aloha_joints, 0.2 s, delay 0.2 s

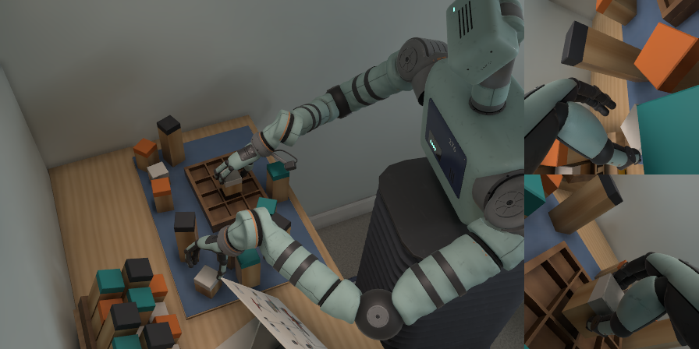R joints 31 35 -24 116 35 -89 51, 549 -190 98, 31 -15 -94, 93 27 26, 40, tips 13 12 105, 17 65 105, 4 65 105. L joints 64 27 -45 79 54 -78 28, 641 61 92, 23 25 -94, -74 67 0, 57, tips 13 -5 104, 18 -75 105, 3 -75 105. Torso joints 213. Base. Camera 641 716 1144, -12 -65 -75, -98 18 1
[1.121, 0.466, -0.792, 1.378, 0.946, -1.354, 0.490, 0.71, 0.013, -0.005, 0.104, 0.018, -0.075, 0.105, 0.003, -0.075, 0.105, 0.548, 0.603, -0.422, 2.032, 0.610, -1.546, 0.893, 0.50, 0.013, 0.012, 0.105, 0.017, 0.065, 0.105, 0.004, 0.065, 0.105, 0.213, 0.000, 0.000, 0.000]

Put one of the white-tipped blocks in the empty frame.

[1.120, 0.466, -0.792, 1.378, 0.945, -1.354, 0.490, 0.71, 0.013, -0.004, 0.104, 0.018, -0.075, 0.105, 0.003, -0.074, 0.105, 0.554, 0.602, -0.427, 2.012, 0.618, -1.532, 0.881, 0.31, 0.015, 0.042, 0.097, 0.017, 0.046, 0.101, 0.003, 0.053, 0.102, 0.213, 0.000, 0.000, 0.000]
